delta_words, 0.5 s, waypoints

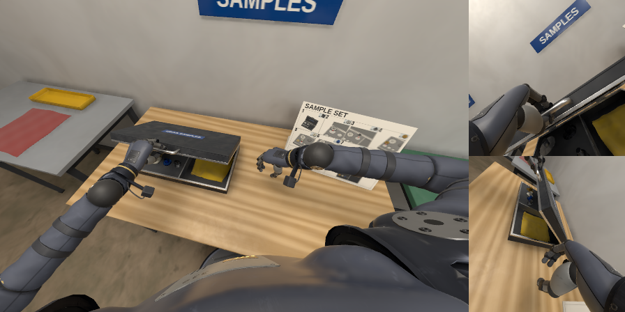R 127 529 302, -3 100 2, -76 -4 65, 31, tips 15 24 124, 24 69 125, 6 70 125, -10 41 66, -21 39 60. L -271 463 356, 17 73 66, -17 68 -71, 0, tips 16 -40 123, 26 -50 125, 5 -48 123, -10 -43 56, -22 -42 51. Base. Head -13 54. Camera 682, 0 82 58, 100 0 0

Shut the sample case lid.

R up 1 near 2 tipaway 0 open 1t500499500i500501500m500500500r500500500l500500500 L left 11 down 87 near 46 tipaway 3t502477489i493514493m500506496r500501500l500500500 B500500500
